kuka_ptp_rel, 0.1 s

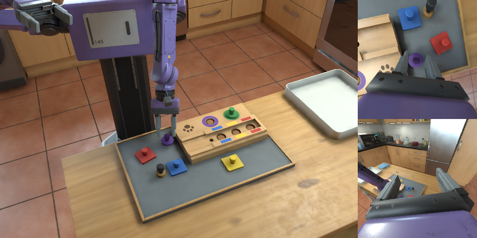R joints 145 80 76 138 -81 -41 -143, 434 -124 480, 74 66 -15, 67 -72 18, 94. L joints 146 -4 10 122 43 5 135, 507 164 67, 45 -7 -89, -14 -99 0, 42. Torso joints 688. Camera 1353 145 901, -74 6 -67, 12 99 -4

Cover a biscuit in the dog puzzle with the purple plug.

R: PTP_REL {A1 -0.02, A2 0.13, A3 -0.02, A4 0.17, A5 -0.13, A6 0.02, A7 0.07}
L: PTP_REL {A1 -1.11, A2 0.53, A3 0.23, A4 -0.24, A5 -0.95, A6 1.14, A7 -0.11}
SET_torso({t1 0.8})
